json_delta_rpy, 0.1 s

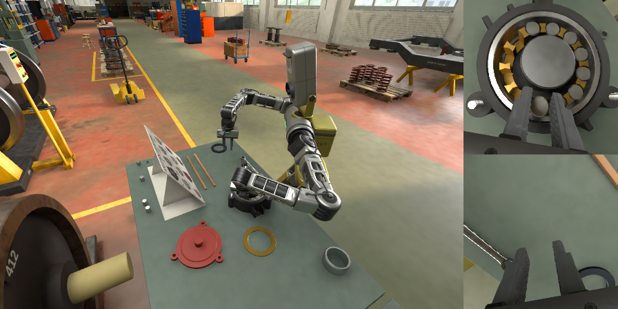R 409 68 124, 0 0 -100, 100 7 0, 28. L 273 364 91, -8 -51 -86, -99 14 0, 21. Base. Camera 238 1043 774, 12 -81 -58, -99 -15 0

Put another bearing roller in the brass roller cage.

{"left": {"position": {"x": -0.1, "y": -0.2, "z": -5.1}, "grip": 0.16}}
